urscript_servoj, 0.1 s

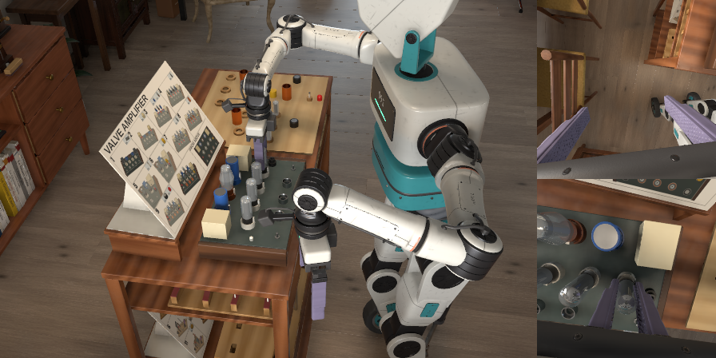R joints 90 38 -90 106 90 -90 85, 440 -147 106, 0 0 -100, -30 -95 0, 27. L joints 120 76 -100 99 -80 108 -156, 399 441 247, 0 0 -100, 0 -100 0, 128. Torso joints 400. Base. Camera 546 1246 1233, -7 -76 -65, -99 12 -4
servoj([1.5709, 0.6627, -1.5716, 1.8430, 1.5683, -1.5706, 1.4864]) # right
rq_move(201) # right
servoj([2.0960, 1.3306, -1.7379, 1.7263, -1.3893, 1.8901, -2.7250]) # left
rq_move(0) # left
set_torso([0.400])
set_base([0.000, 0.000, 0.0000])

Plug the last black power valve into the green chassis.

servoj([1.5735, 0.6630, -1.5678, 1.8443, 1.5727, -1.5757, 1.4871]) # right
rq_move(253) # right
servoj([2.0974, 1.3307, -1.7370, 1.7267, -1.3888, 1.8914, -2.7248]) # left
set_base([0.000, 0.000, -0.0003])
